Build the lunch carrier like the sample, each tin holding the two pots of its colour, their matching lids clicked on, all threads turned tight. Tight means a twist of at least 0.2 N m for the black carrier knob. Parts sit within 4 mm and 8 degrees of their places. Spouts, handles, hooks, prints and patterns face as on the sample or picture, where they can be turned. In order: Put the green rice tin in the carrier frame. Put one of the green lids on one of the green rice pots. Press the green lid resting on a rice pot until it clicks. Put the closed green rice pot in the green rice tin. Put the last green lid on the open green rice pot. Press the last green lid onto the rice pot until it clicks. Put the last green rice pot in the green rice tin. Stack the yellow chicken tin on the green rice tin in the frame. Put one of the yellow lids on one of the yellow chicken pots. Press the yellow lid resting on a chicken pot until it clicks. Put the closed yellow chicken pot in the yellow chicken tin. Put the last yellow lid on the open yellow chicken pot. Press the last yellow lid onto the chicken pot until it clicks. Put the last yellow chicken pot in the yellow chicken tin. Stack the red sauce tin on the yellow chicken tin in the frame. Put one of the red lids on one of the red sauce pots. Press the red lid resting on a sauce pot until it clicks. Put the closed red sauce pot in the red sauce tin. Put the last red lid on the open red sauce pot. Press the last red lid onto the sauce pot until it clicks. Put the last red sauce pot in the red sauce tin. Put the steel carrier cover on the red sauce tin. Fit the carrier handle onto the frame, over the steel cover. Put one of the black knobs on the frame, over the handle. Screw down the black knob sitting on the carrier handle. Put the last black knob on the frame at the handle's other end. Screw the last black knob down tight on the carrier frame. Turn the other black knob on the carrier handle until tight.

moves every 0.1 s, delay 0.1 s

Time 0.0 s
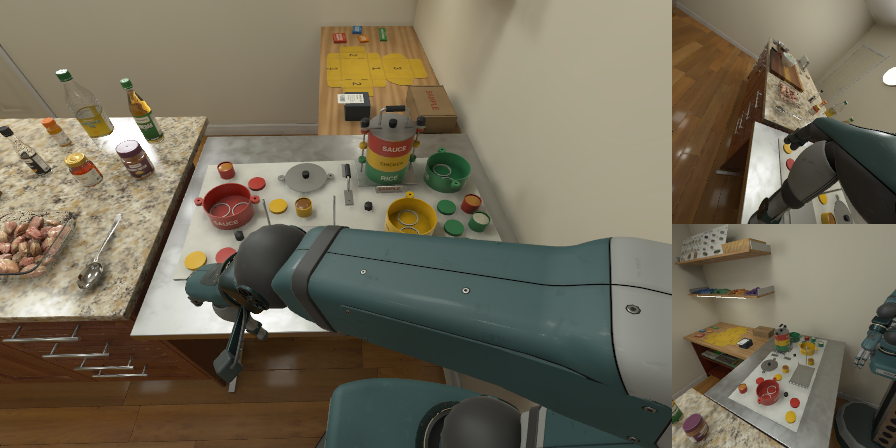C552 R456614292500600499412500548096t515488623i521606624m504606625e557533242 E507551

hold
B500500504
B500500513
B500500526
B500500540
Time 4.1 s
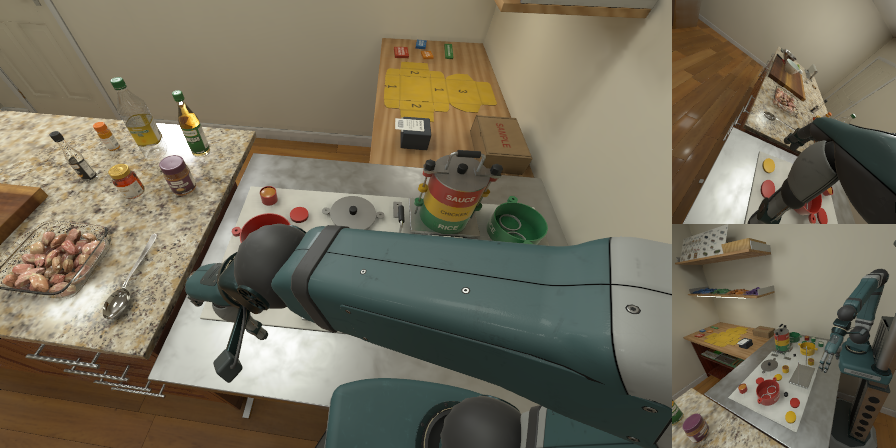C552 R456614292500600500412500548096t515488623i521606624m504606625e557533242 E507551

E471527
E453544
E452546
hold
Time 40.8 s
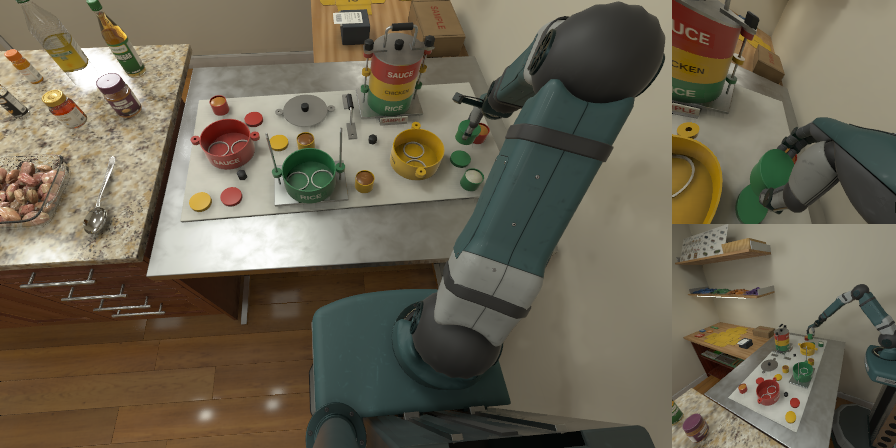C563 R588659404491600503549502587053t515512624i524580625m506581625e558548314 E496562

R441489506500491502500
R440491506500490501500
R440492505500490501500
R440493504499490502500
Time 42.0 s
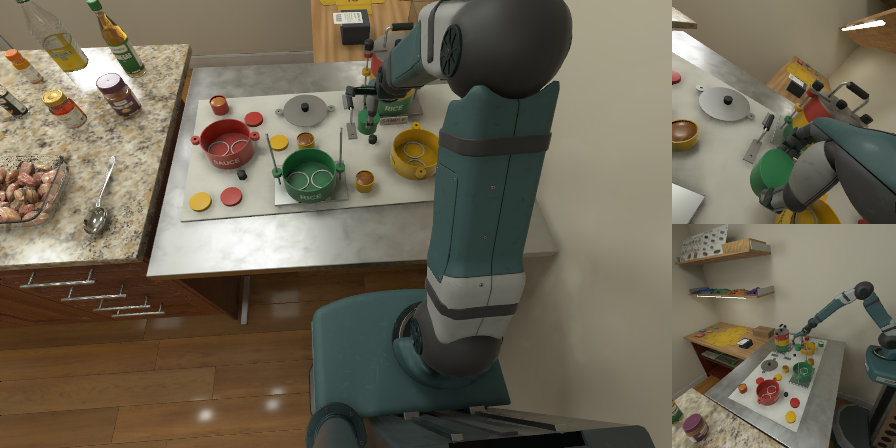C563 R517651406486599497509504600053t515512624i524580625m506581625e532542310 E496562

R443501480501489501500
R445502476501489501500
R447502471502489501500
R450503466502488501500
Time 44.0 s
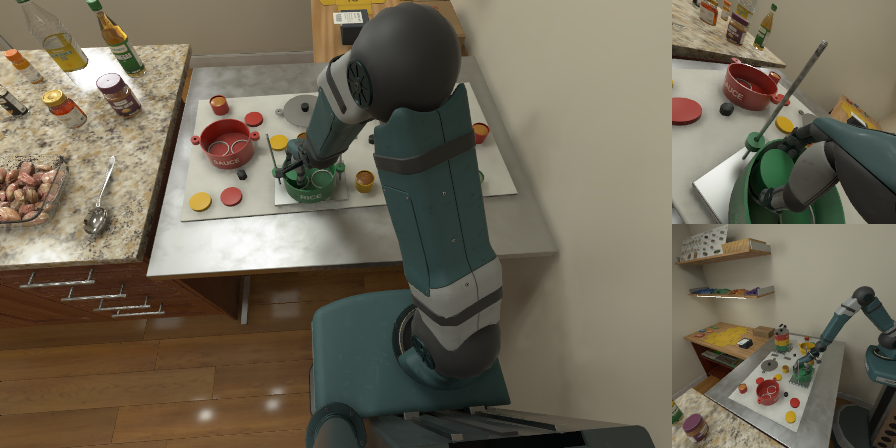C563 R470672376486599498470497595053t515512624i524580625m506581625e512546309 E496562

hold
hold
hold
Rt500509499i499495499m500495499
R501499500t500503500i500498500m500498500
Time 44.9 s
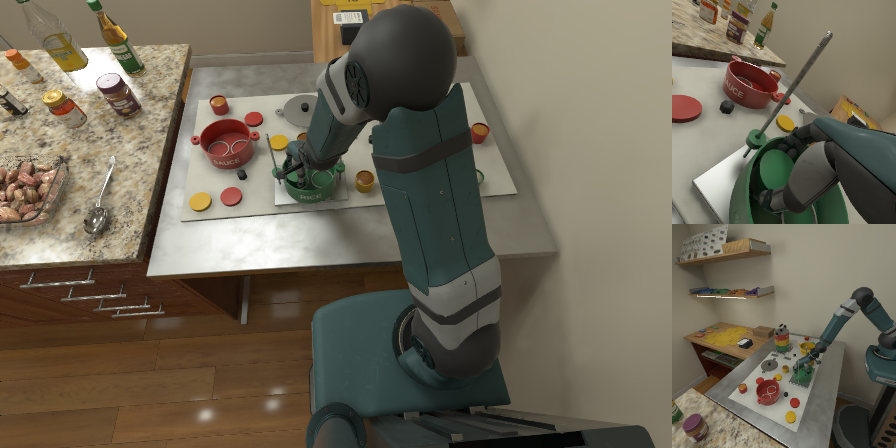C563 R470672376486599498470497595058t515510624i524583625m506583625e511547310 E496562

R504458500t500495500i500505500m500504500
R510451501500501499500t500497500
R521451503500502498500m500503500
R531457504500504498500i499501500
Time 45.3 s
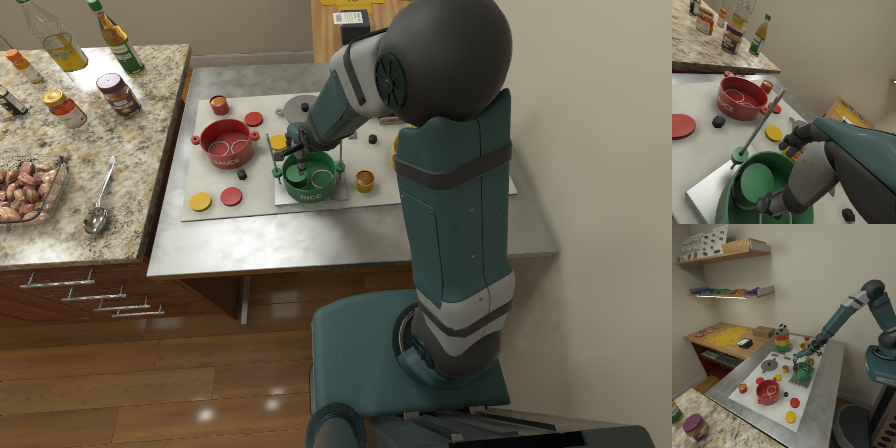C563 R473655377487599499471497596067t515505624i524588625m506588625e517539301 E496562

R542469505500506497500
R549480506499507497500
R553490508499508497500
R555497510500509497500
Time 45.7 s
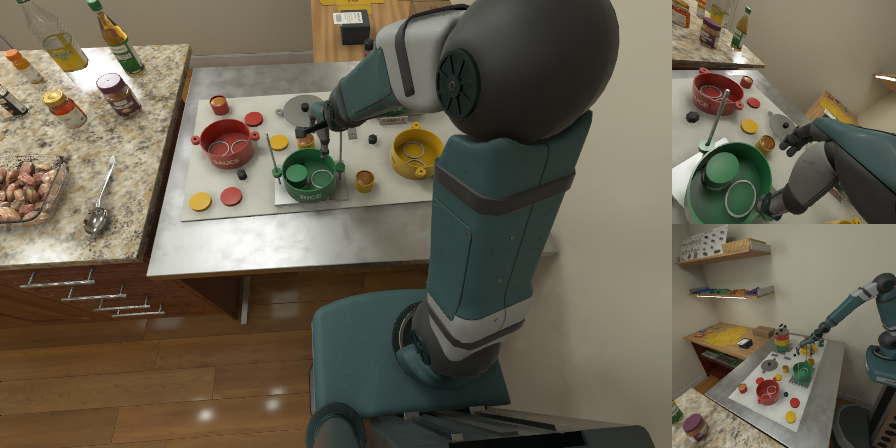C563 R490643379490599500479498598068t515505624i524589625m506588625e526533291 E496562

R557504510500509497500
R557508510500510497500
R556511510500510497500
R556512511500510498500
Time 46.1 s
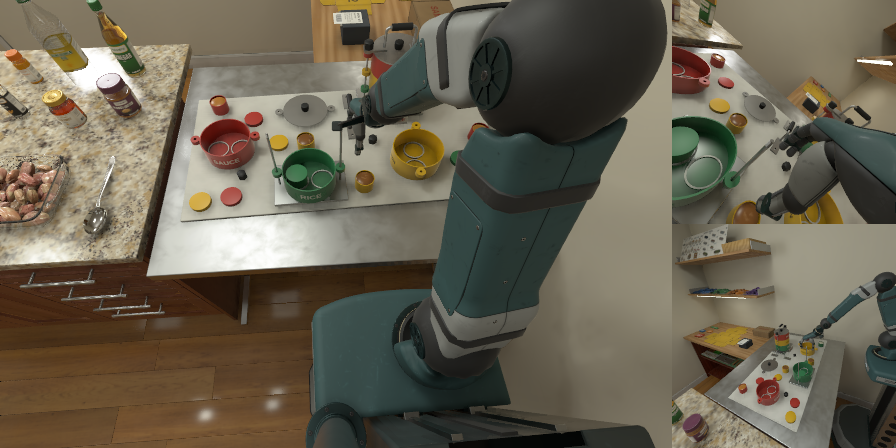C563 R512645382493600501492499600068t515505624i524589625m506589625e532532290 E496562

R556514511499510498500
R556515511499510498500
R556516511500510498500
R555517511500510498500
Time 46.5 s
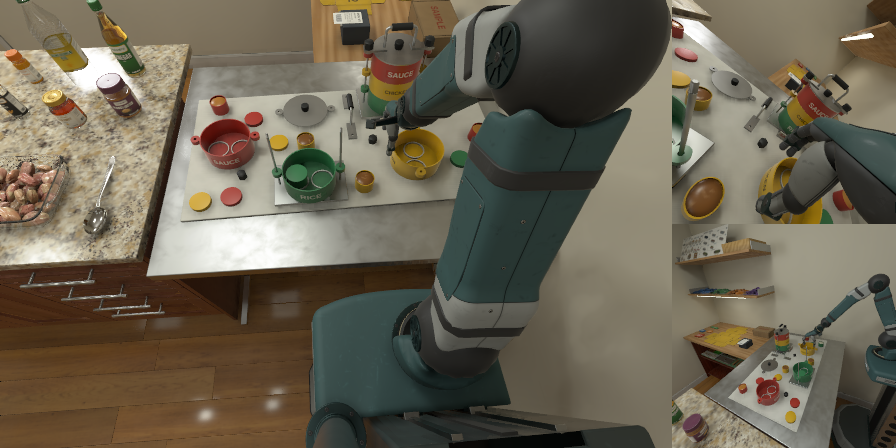C563 R534651386496600500507500600068t515505624i524589625m506589625e537534295 E496562

R555517511500509498500
R555517512500509498500
R555517512500510499500
R554517511500509499500
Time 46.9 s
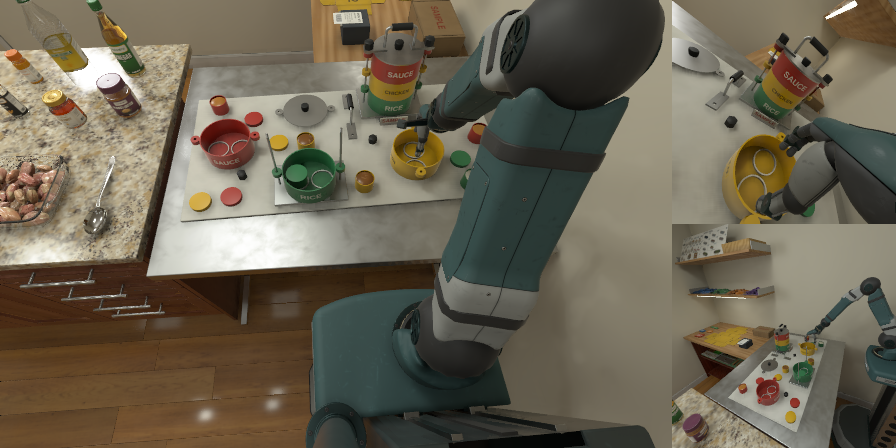C563 R556658391498600500520500598068t515505624i524589625m506589625e543538303 E496562

R554517511500509499500
R554518511500509499500
R553518511500508499500
R550518510501507499500
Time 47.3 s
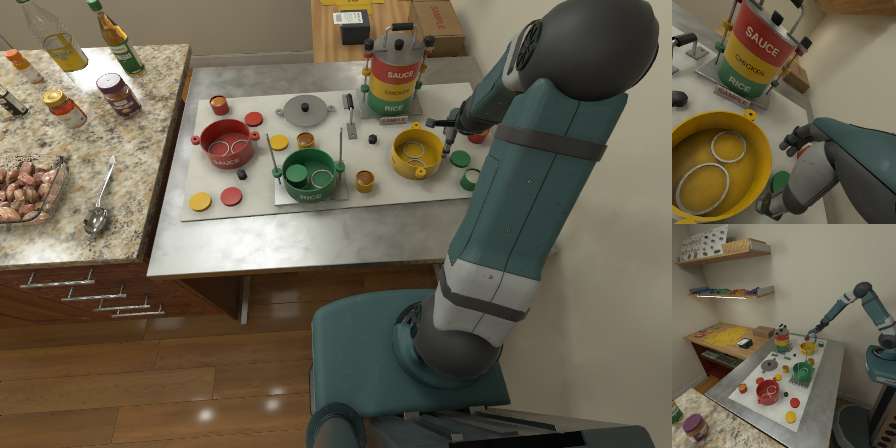C563 R577665395499600500533501594068t515505624i524589625m506589625e552544311 E496562

R541517508501506499500
R529515505500504499500
R515509502
R506504500
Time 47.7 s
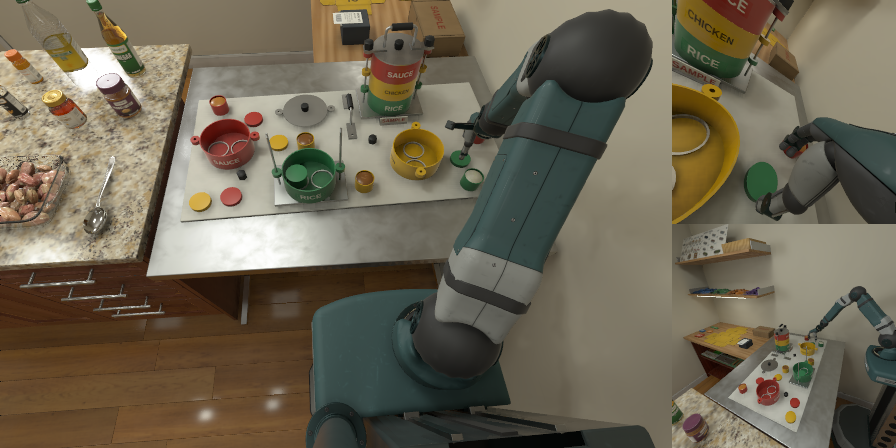C563 R591671398500600500540501592068t515505624i524589625m506589625e560552317 E496562

hold
hold
hold
R500509500
R500518500
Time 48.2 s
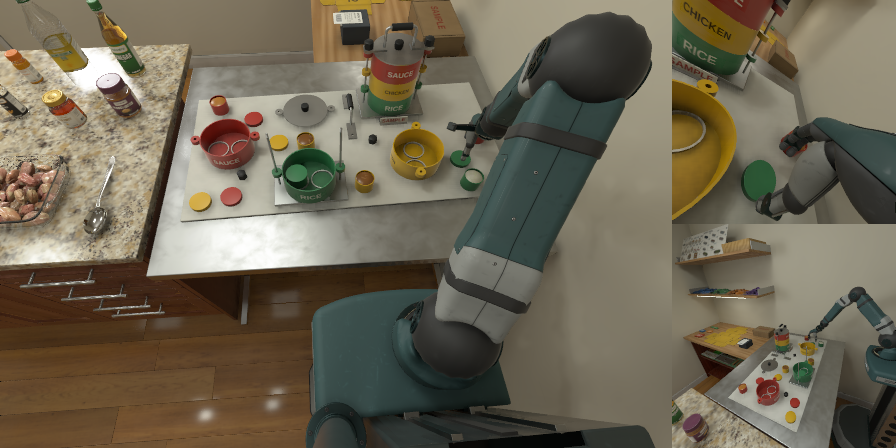C563 R592672398500600500540500592068t515505624i524589625m506589625e561552317 E496562

R500524500
R500524500
R500519500
R500513500t500506500i500495500m500495500
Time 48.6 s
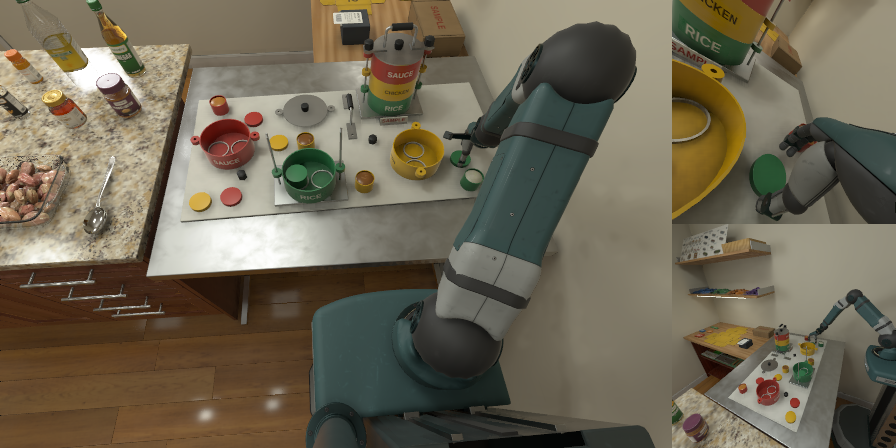C563 R592680398500600500540500592068t515505624i524589625m506589625e563557321 E496562

R500507500
R500504500m500495500
Rt500505500i500495500m500495500
Ri500495500m500495500
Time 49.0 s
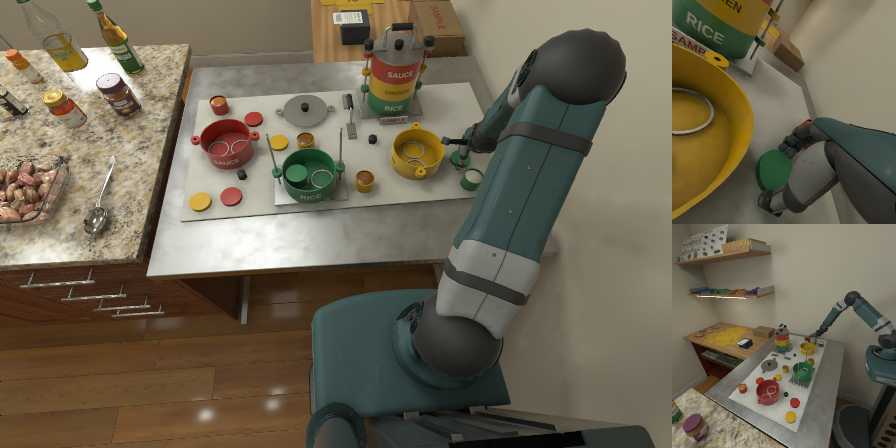C563 R592684398500600500540500592059t516510624i524584625m506584625e564560323 E496562

Rt500499500i500495500m500500501
Rt500503500i500499500m500499500
Rt500508500i500499500m500498500
Rt500514499i500497500m500495499
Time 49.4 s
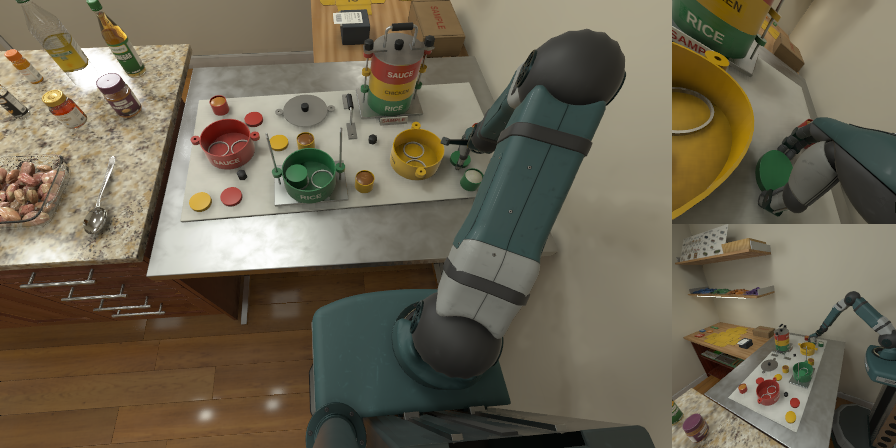C563 R592684398500600500540500592056t515510624i524581626m506582625e564560323 E496562

Ri500495500
Rt501512499i499493500m500493499
R500498500i499493499
R500486498501501500500
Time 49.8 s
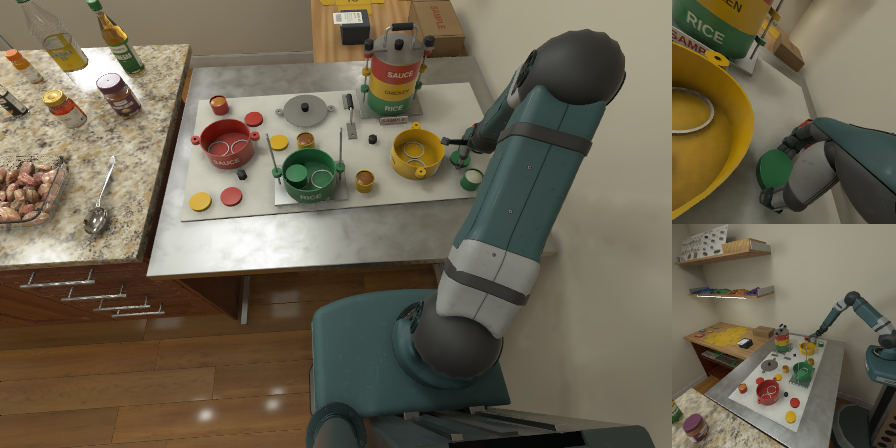C563 R592684398500600500540500592053t515513624i524581626m506582625e564560323 E496562

R500472494503501499500
R499462483507502497500
R499461469511503496500
R501469456513504494500
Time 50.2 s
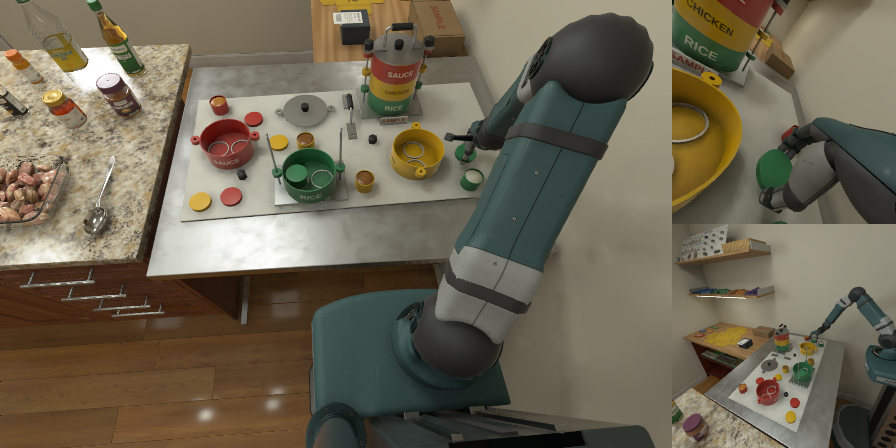C563 R592673394503600507541493591053t516512625i524581625m506581625e562553317 E496562

R503480450513504493500
R503491456511504494500
R503497467508504495500
R502500481
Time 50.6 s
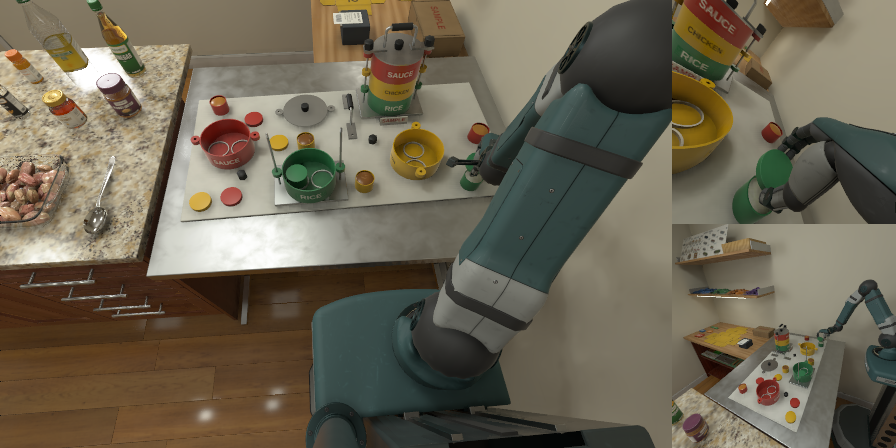C563 R593665377512596524545473585053t516512625i524581625m506581625e559542305 E496562

R501501493501501499500
R501501499
hold
hold
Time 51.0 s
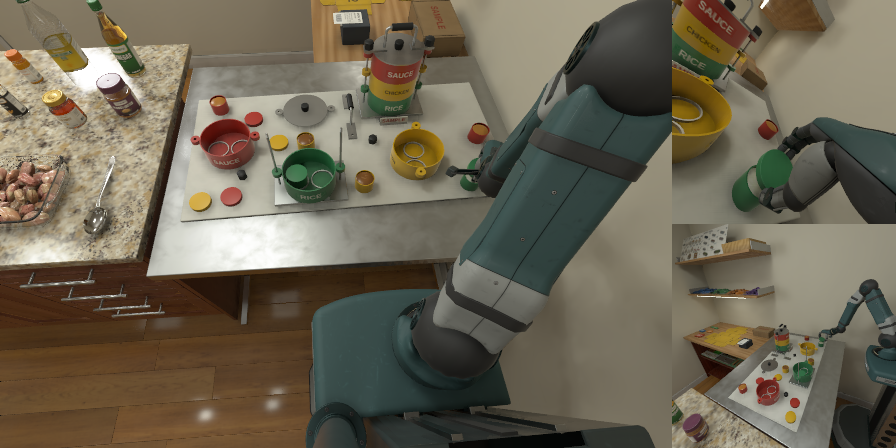C563 R593665373514596526546471584053t516512625i524581625m506581625e560542304 E496562

hold
R500510500
R500520500
R501521500
R501515500
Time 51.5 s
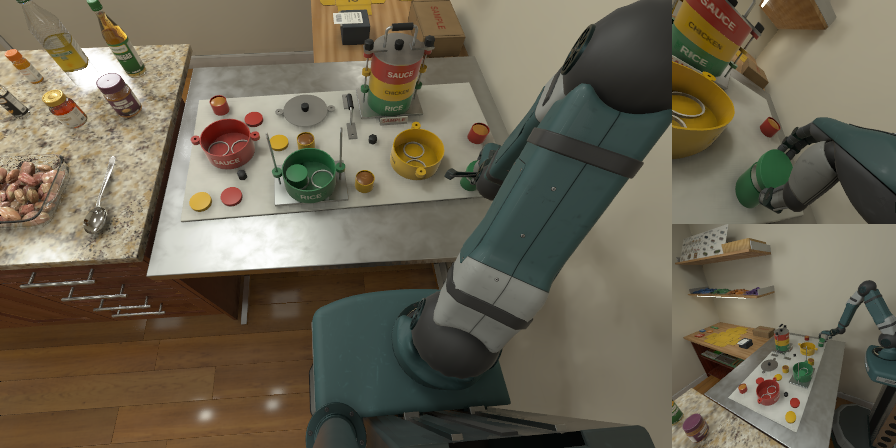C563 R593669373514596525546471584053t516512625i524581625m506581625e562544307 E496562

R501508502
R502504504
R503501506
R503500505
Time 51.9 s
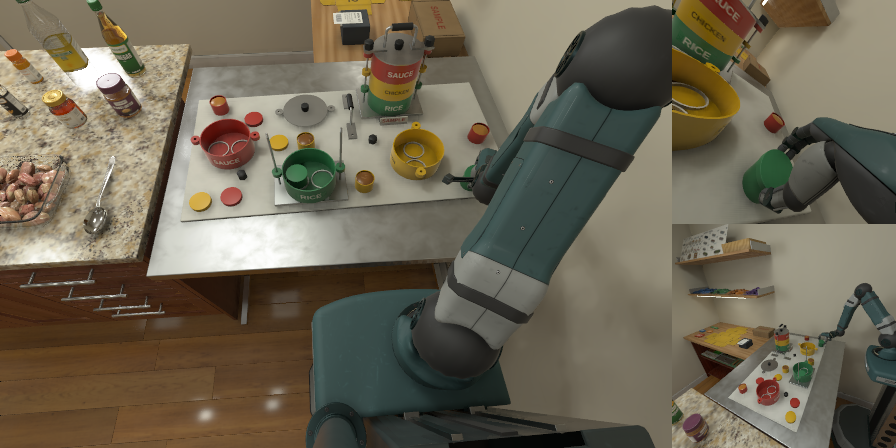C563 R594673374514596526546471584053t516512625i524581625m506581625e564548311 E496562

R502501505495500503500
R502502505491500505500
R503502505488500506500
R503503504488500506500
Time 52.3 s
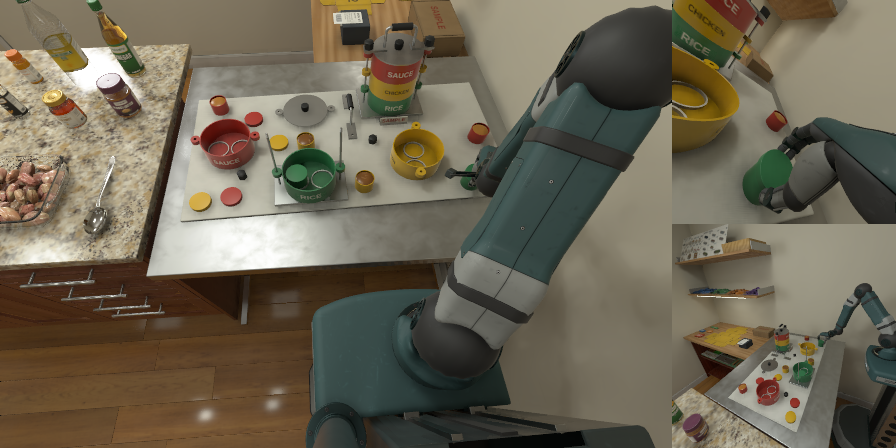C563 R595674376510598519547478586053t516512625i524581625m506581625e563547310 E496562

R502503504488500507500
R502503504488500506500
R501502503492500504500
R501501501
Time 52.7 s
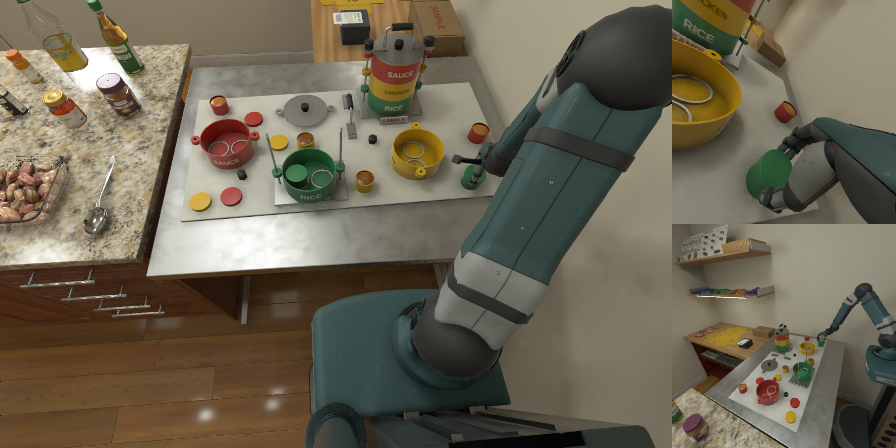C563 R595676377501600502548497588053t516512625i524581625m506581625e563547310 E496562

R500501500
hold
hold
hold
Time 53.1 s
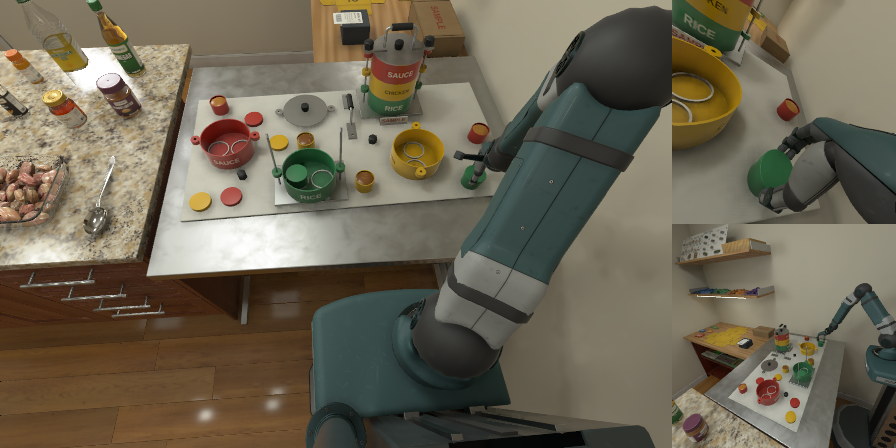C563 R596676377500600500548500588053t516512625i524581625m506581625e564548311 E496562

hold
Rt500506499i500497500m500497499
R500499500t500499500i500499500m500499500
Rt500498500i500502500m500502500
R500498499t500497500i500505500m500505500
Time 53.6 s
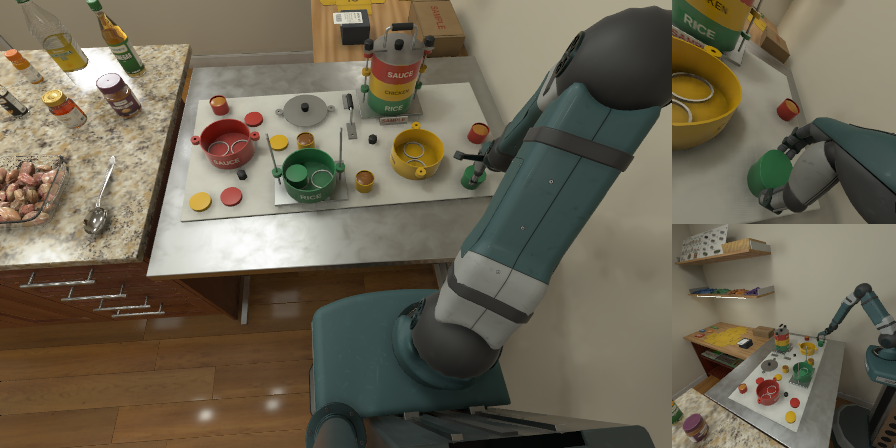C563 R596676377500600500548500588055t516511624i524581625m506581625e564548310 E496562

R500493499t500495500i500506500m500506500
R498487497t500496500
R494488489
R490495482
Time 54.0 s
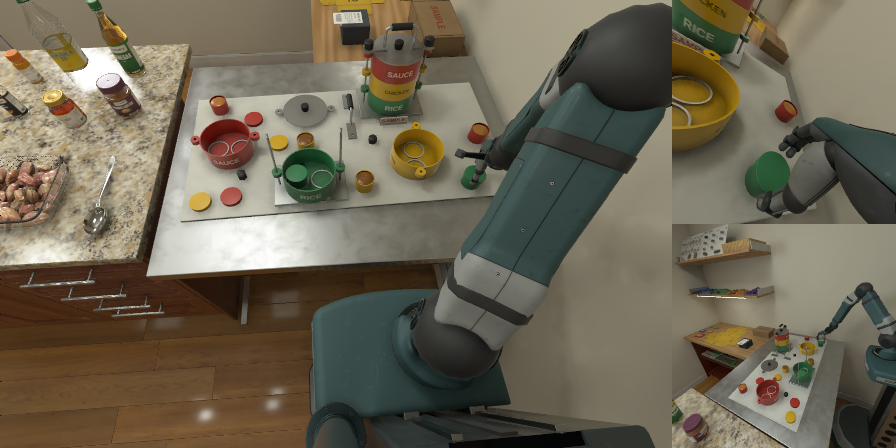C563 R595673377500600500548500588065t516507624i524587625m506587625e562546308 E496562

R490501480
R491505484
R494507490
R498508496
